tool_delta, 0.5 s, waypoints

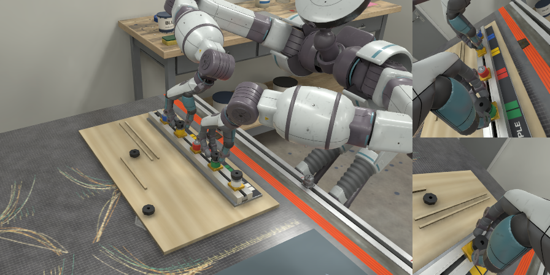R -79 714 1285, -2 100 1, -86 -2 51, 24, tips 21 35 153, 34 79 155, 9 80 154. L 36 714 1095, -3 100 2, 67 3 -74, 23, tips 20 -36 153, 34 -80 155, 9 -79 154. Base. Camera 806, 0 52 86, 100 -1 0

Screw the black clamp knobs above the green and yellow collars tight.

R501499499498497558487t500500500i500499500m499500500 L500500499500503555487t501500500i501500500m500500499 B500500500
